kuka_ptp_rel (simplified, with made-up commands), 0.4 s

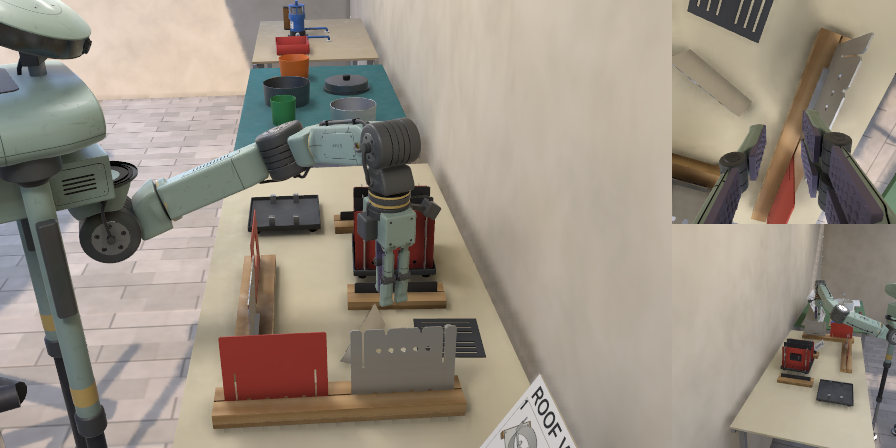R joints 13 108 75 78 -105 -108 94, 553 -448 199, 0 1 -100, -16 -99 -1, 30. Torso joints 611. Base. Camera -16 -1260 805, 45 77 -45, 86 -51 -2

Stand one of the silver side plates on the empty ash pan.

PTP_REL {A1 2.22, A2 -0.61, A3 0.29, A4 -2.41, A5 0.96, A6 -0.10, A7 4.47}
